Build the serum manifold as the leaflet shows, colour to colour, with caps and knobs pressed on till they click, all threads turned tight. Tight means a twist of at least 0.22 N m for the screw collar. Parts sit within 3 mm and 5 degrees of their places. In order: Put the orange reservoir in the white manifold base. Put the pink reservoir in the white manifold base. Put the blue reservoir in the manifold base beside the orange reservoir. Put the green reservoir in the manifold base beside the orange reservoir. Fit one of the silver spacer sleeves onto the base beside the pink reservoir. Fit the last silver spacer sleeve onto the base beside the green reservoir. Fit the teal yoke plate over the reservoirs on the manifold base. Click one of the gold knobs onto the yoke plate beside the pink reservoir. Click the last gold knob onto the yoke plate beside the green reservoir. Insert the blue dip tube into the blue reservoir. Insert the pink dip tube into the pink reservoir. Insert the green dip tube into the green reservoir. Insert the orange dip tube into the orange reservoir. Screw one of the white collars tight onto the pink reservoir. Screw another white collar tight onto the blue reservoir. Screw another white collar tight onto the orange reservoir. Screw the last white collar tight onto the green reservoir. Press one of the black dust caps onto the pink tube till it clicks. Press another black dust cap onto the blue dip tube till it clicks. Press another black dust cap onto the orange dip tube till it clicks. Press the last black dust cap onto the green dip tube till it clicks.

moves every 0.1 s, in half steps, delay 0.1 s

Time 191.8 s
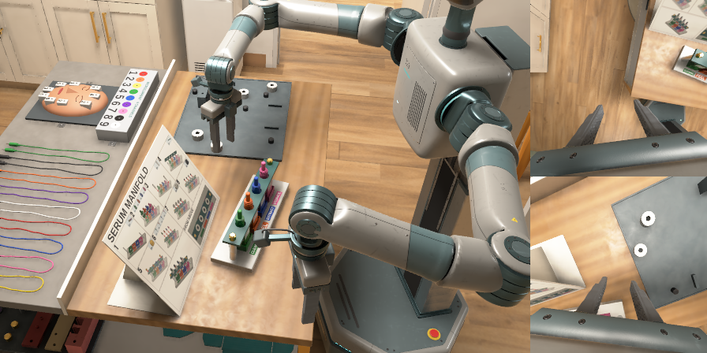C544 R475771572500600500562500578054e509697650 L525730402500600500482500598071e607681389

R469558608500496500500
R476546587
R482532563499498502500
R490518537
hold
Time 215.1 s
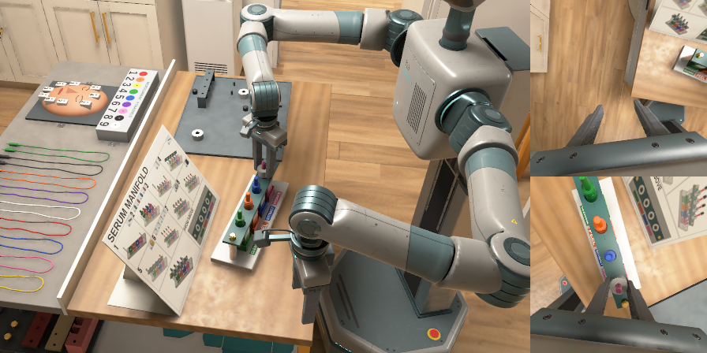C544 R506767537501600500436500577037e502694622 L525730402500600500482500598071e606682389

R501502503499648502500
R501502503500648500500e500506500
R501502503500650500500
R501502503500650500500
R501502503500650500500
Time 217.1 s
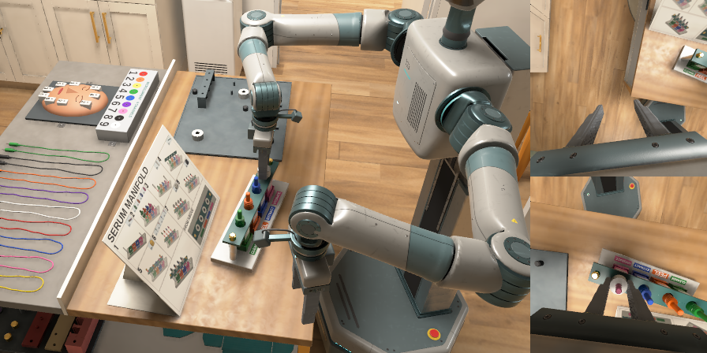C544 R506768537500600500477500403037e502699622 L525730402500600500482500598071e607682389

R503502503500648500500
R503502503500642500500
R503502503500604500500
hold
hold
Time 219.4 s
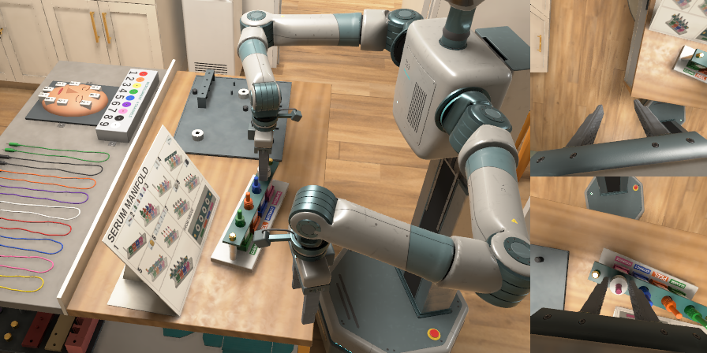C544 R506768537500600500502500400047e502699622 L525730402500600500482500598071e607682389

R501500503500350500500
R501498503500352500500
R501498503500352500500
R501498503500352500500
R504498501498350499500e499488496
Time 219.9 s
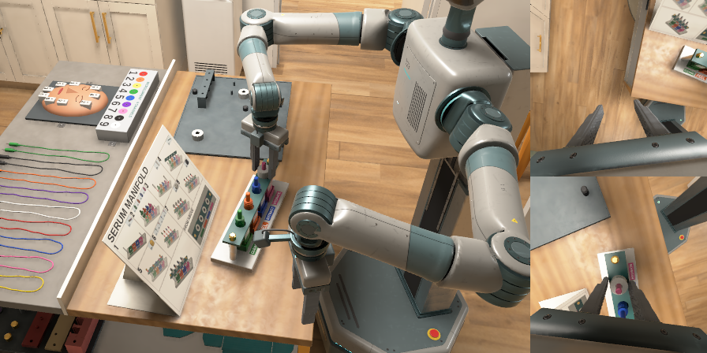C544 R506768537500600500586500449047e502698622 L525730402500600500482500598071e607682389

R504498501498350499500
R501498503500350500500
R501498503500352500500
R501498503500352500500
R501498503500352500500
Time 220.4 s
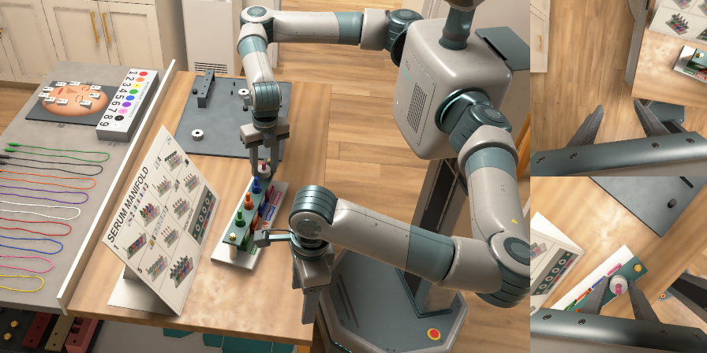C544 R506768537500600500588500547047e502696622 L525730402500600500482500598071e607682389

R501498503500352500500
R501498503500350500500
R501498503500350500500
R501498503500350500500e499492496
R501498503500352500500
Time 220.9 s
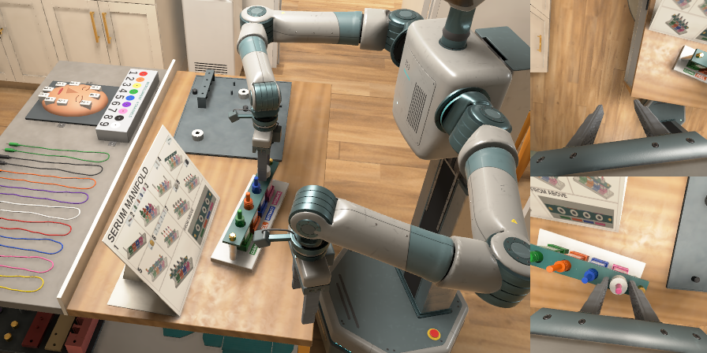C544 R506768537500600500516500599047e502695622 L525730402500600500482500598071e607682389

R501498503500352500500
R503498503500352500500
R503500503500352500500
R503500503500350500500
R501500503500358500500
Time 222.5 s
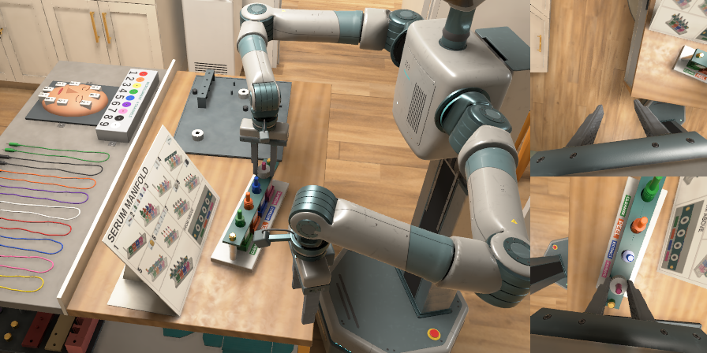C544 R506768537500600500403500522037e502693622 L525730402500600500482500598071e607682389

R501502503500646500500
R501502503500650500500
R501502503500650500500
R501502503500650500500
R501502503500650500500e500502500
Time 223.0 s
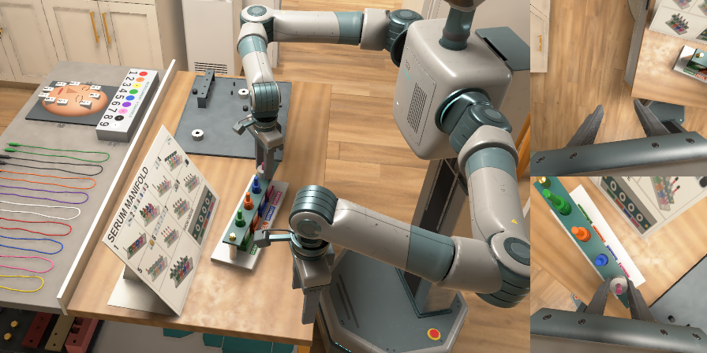C544 R506768537501600500462500593037e502695622 L525730402500600500482500598071e606682389

R501502503500650500500
R501502503500650500500
R501502503500652500500
R501502503500652500500
R501502503500652500500
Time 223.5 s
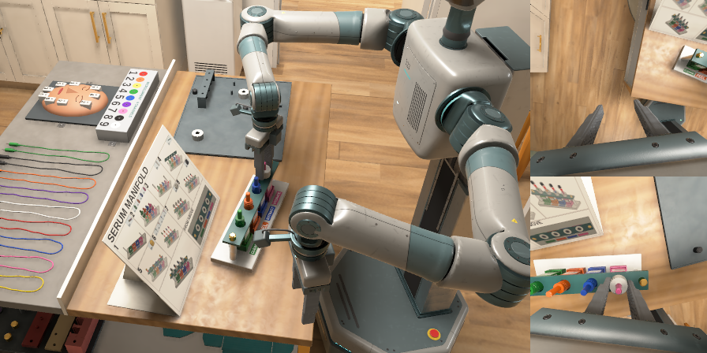C544 R506768537500600500560500580037e502696622 L525730402500600500482500598071e607682389

R501502503500650500500
R501502503500650500500
R501502503500646500500e500504494
R503500503500628500500
R503500503500606500500
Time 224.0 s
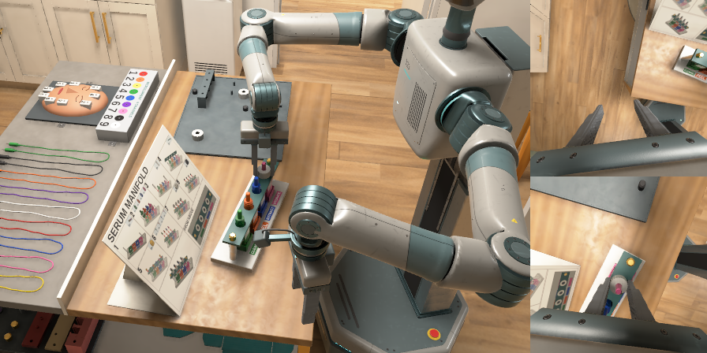C544 R506768537500600500600500490037e502698622 L525730402500600500482500598071e607682389

R503500503500588500500
R503500503500578500500
R501500503500558500500
R501500503
hold
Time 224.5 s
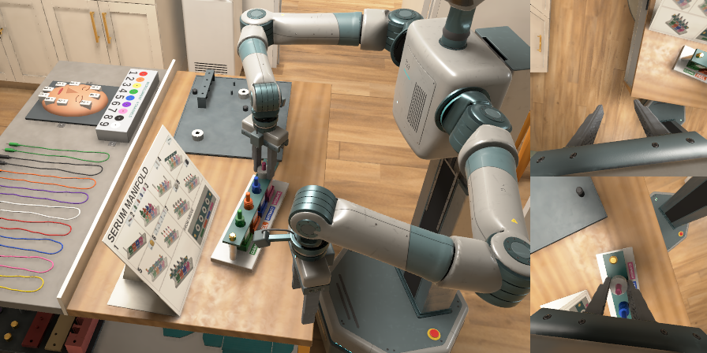C544 R506768537500600500575500434037e502698622 L525730402500600500482500598071e607682389

R501500503500504500504
hold
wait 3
R501500503500512500490
R501500503500518500500
R501500503500518500500
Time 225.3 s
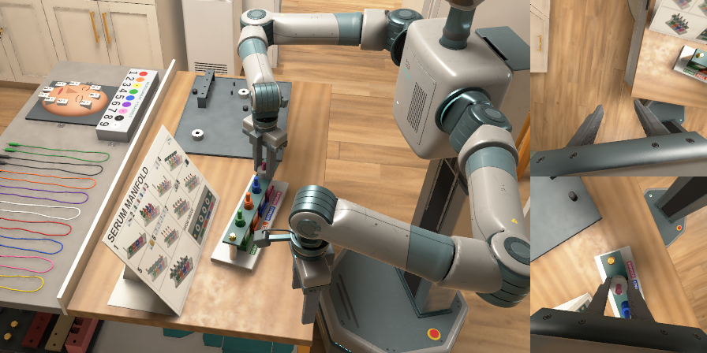C544 R506768537500600500571500429036e502698622 L525730402500600500482500598071e607682389

R501500503500514500500
hold
hold
hold
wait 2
R501500503500504500514
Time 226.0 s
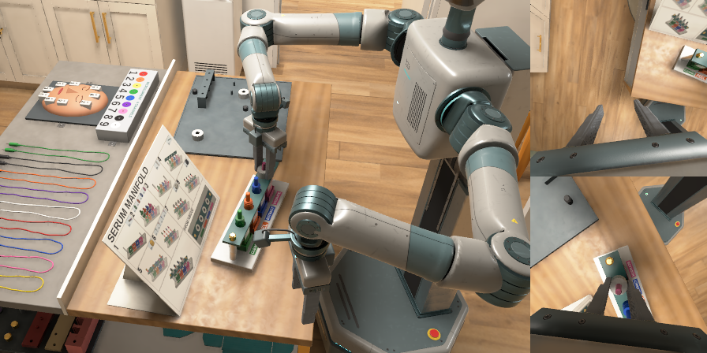C544 R506769537500600500567500426036e502698622 L525730402500600500482500598071e607682389

hold
hold
hold
R503486503
R503466503
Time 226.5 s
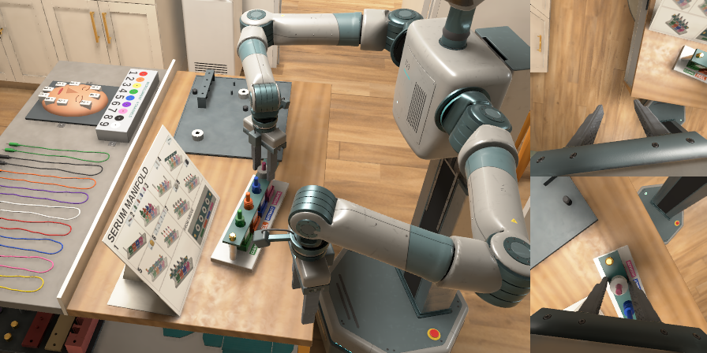C544 R506769537500600500566500425050e502698622 L524730402500600500482500598071e607682389

R498436508
R489406515500496500500
R473402538500490500500
R451422566500480500500
R432458594500474500504
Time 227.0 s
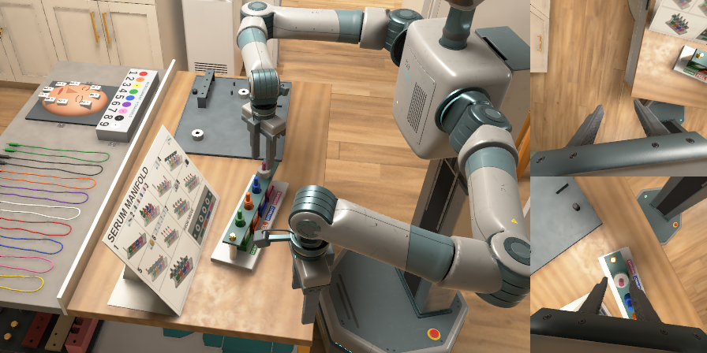C544 R505757539500600500567500426050e502691624 L525730402500600500482500598071e607682389

R419490608500470500500
R413514613500470500500
R413530613500468500500
R416540611500468500500
R418546610500468500500e525520573
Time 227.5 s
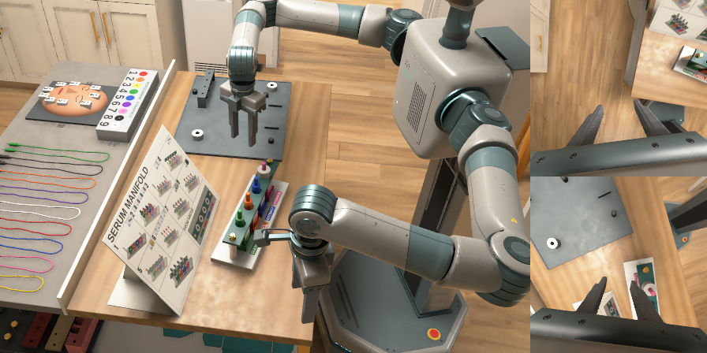C544 R489754559500600500580500440054e506691642 L524730402500600500482500598071e607682389

R419552608502470501500e525522565
R419554608501470503500
R419558606499470502500
R419560606499470502500
R420562604499470502500
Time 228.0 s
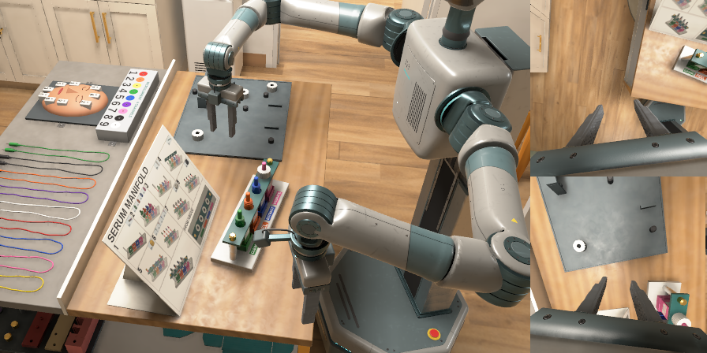C544 R473764580501600500591499458054e511695656 L525730402500600500482500598071e607682389

R420562604499470502500
R423564601501472503500
R426562598501472503500
R439556583502476501500
R454542565500482500500
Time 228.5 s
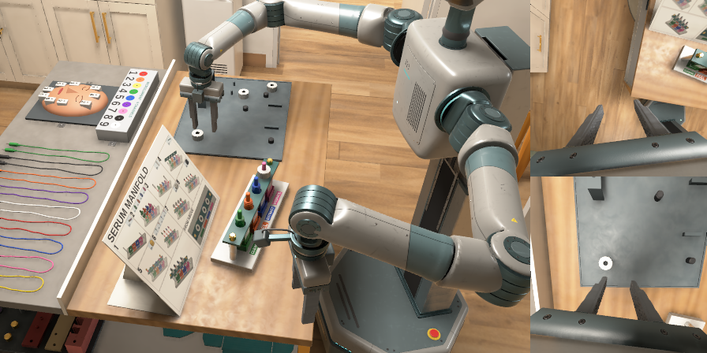C544 R457777600500600500597499477054e515702662 L525730402500600500482500598071e607682389

R469526543499488502500
hold
R494504511
hold
R501500503502500501500
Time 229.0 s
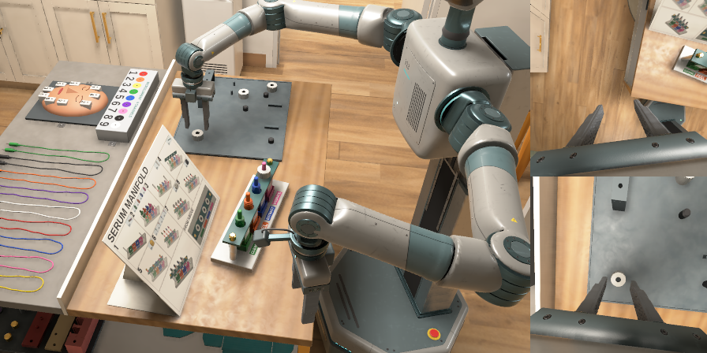C544 R451783608500600499599500486054e516704663 L524730402500600500482500598071e607682389

hold
hold
hold
hold
hold
R502512501498498499500
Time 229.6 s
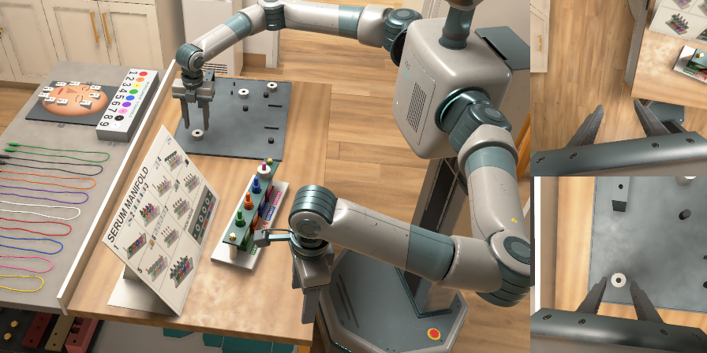C544 R451783609500600500599500486054e516704663 L524730402500600500482500598071e607682389

R502526501497496501500
R502540501
R502544501
R502542501
R502534501
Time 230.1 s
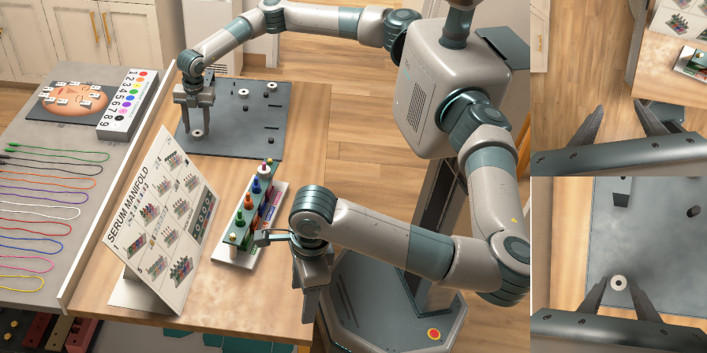C544 R451789608500600499599500488054e516707663 L524730402500600500482500598071e607682389

hold
R502510501500500500460
R502502501500500500460
R502498501500500500460
R502498501500500500490
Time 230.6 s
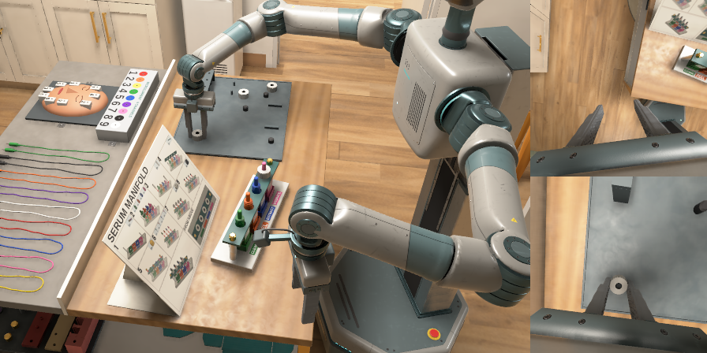C544 R451793608500600500599500487037e516709662 L525730402500600500482500598071e607682389

R501498503500500500490
R501498503500500500490
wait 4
R510484489500494500500
R520470471500488500500
R536454442500478500500
R552444418500468500500e484470478
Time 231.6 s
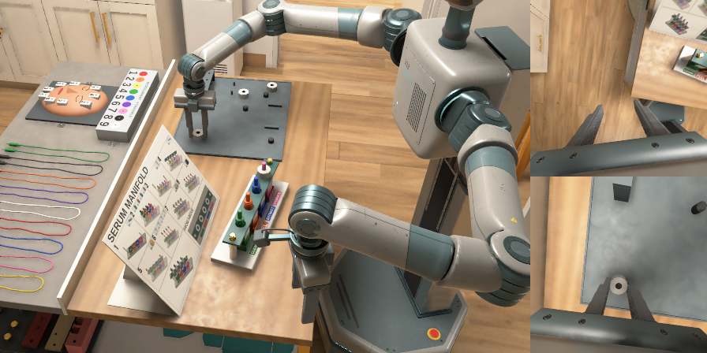C544 R452790606500600500600500491037e516708662 L524730402500600500482500598071e607682389

R562438400500462500500
R566434393500458500500
R569436392501458498500
R569438390499456497500
R569440390499456497500
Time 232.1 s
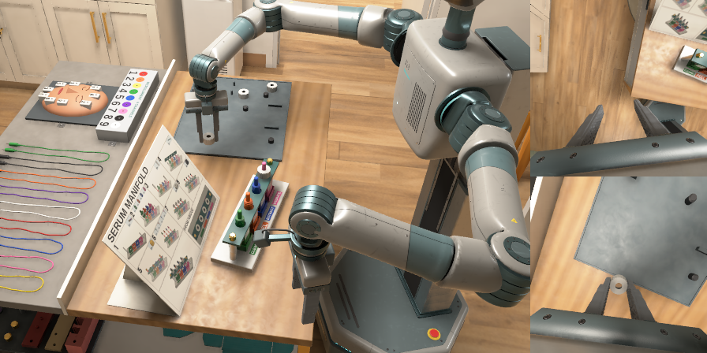C544 R463778586499600500598500517037e512702657 L525730402500600500482500598071e607682389

R569440390498456499500
R569442390500456500500
R570442388500458500500
R572444387500456500500
R572444389500456500500
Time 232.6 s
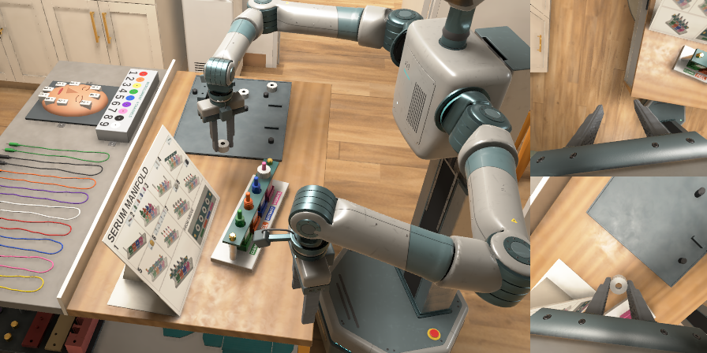C544 R477767563500600500589500546037e507697645 L525730402500600500482500598071e607682389

R570444388498456499500
R570446388499456497500e481468401
R571446386498456499500
R571448386500456500500
R569454390500458500500
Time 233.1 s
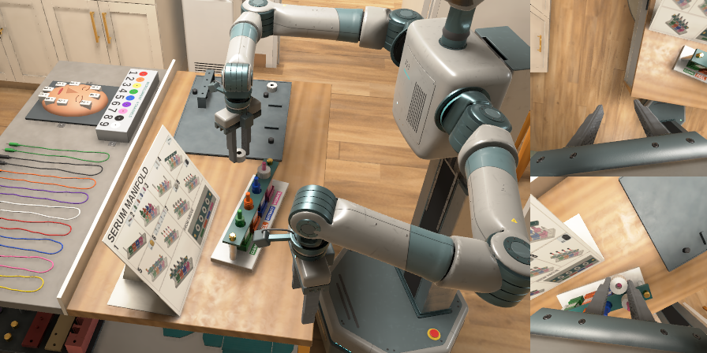C544 R490756540500600500571500570037e503691627 L524730402500600500482500598071e607682389

R564460399500460500500
R554472419500468500500
R539484443498476499500
R523492468498486499500
hold
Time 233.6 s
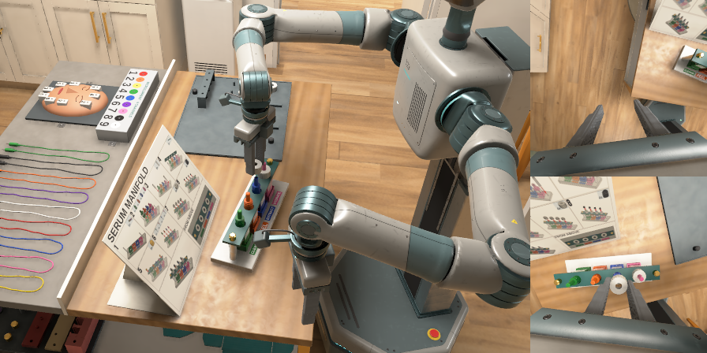C544 R501750522500600500553500585037e501687608 L525730402500600500482500598071e607682389

hold
hold
hold
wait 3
R501514504
R501530504
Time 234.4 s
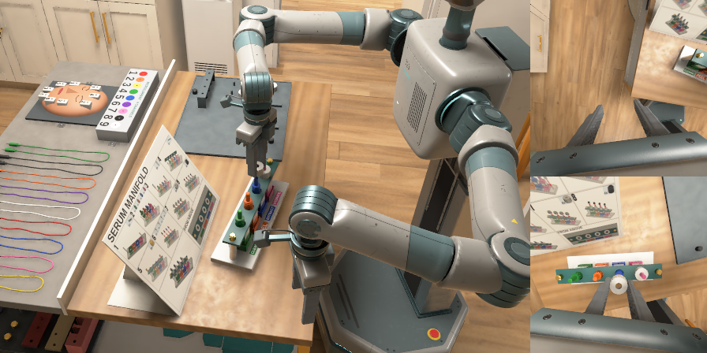C544 R501750521500600500551500586037e502687607 L525730402500600500482500598071e607682389

R501550504
R501560504
R501558504501500503500
R501546504
R501528503
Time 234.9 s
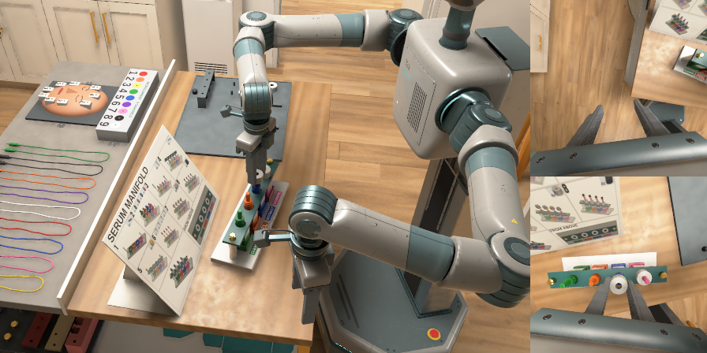C544 R501759522500600500551500586037e501692607 L524730402500600500482500598071e607682389

hold
hold
hold
hold
R503504503
R503508503498500499500
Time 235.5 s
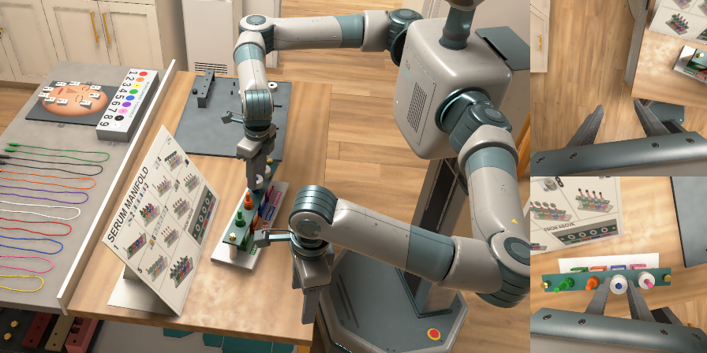C544 R501763522499600500551500586037e501694607 L525730402500600500482500598071e607682389

R503512503
R503510503499500497500
R501508503
hold
hold
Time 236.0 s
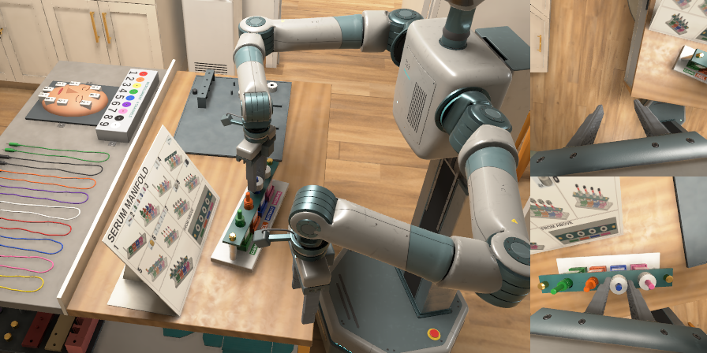C544 R501765522500600500551500586037e501696607 L525730402500600500482500598071e607682389

hold
hold
R503500503499500502500
R503504503499502502500
R503504503499518502500
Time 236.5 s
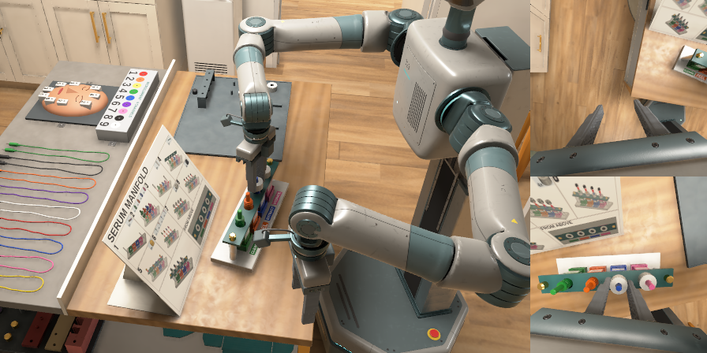C544 R501765522500600500551500586037e501696607 L525730402500600500482500598071e607682389

R501502503500540500500
R501500503500576500500
R501500503500610500500
R501500503502634501500
R501500503502646501500
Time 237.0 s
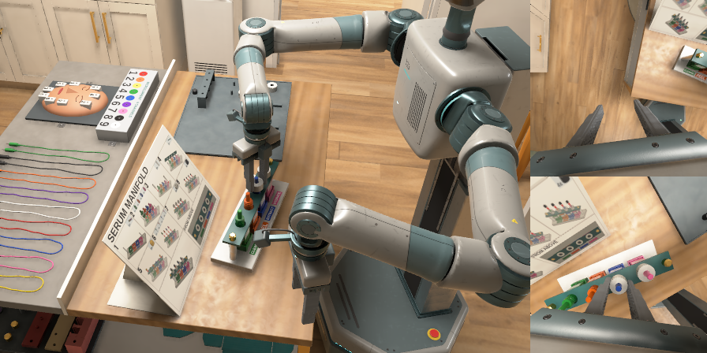C544 R501766522500600500576500564037e501697607 L525730402500600500482500598071e607682389

R501500503502650501500
R503500503502650501500e501502498
R503500505500650500500
R503500503500650500500
R503500503500650500500
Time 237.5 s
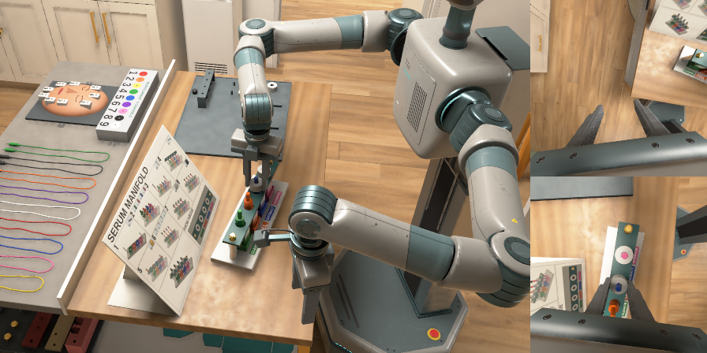C544 R501766522500600500595500470037e502698607 L524730402500600500482500598071e607681389

R503500503503650499500
R503500503501652498500
R503500503501652498500
R503500503501652498500
R503500503501650498500
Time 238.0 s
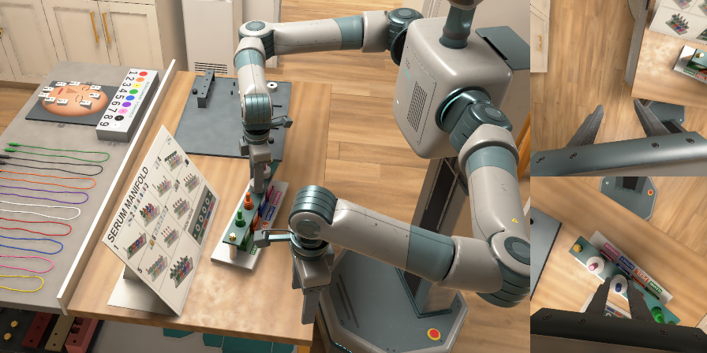C544 R501766522500600500513500401037e502699607 L524730402500600500482500598071e607681389

R504500501501650498500e500504494
R504500501500650500500
R504500501500650500500
R504500501500644500500
R502500501499606497500
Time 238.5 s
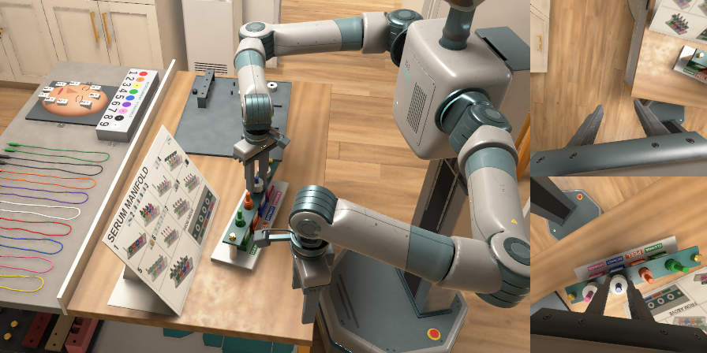C544 R501766522500600500422500437037e502700607 L525730402500600500482500598071e607682389

hold
hold
R504500501500508500500
hold
hold
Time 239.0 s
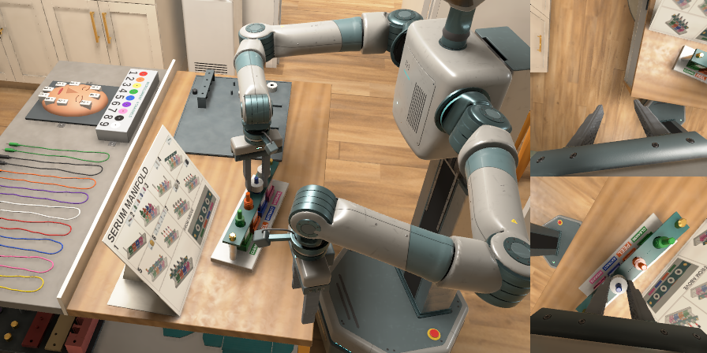C544 R501766522500600500405500469037e502701607 L525730402500600500482500598071e607682389

hold
hold
R502500501499482497510
R502500501499460497500
R501500503498422499500
R501498503500390500500
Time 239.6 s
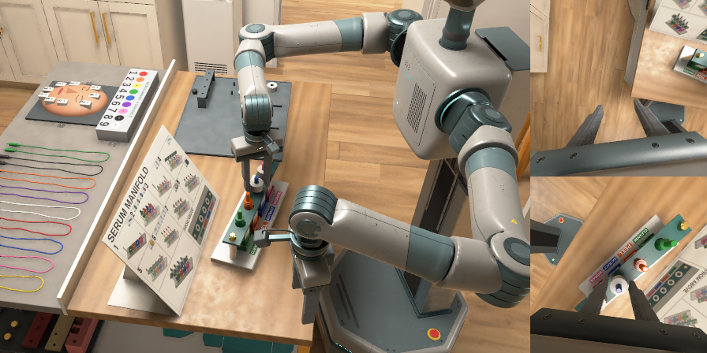C544 R501767522501600500407501463047e502701607 L525730402500600500482500598071e607682389

R501498504500366500500
R501496503500356500500
R501498503500354500500
R501498503498352499500
R501498503498352499500
